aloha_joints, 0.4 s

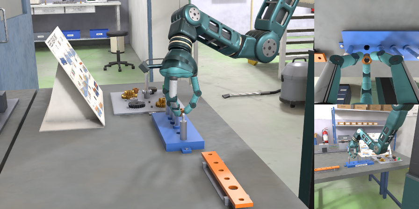R joints 0 21 98 27 -88 143, 531 52 90, -1 1 -100, -72 -69 0, 18, tips 0 -16 152, 15 9 152, -16 9 152. Torso joints 779. Camera 1050 1047 429, -40 -87 -28, -91 42 -2
[-0.005, 0.366, 1.703, 0.463, -1.529, 2.499, 0.12, 0.000, -0.016, 0.152, 0.015, 0.009, 0.152, -0.016, 0.009, 0.152, 0.779]

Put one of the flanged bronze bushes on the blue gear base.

[-0.004, 0.326, 1.580, 0.472, -1.381, 2.424, 0.02, 0.000, -0.004, 0.146, 0.001, 0.000, 0.144, -0.001, -0.002, 0.144, 0.779]
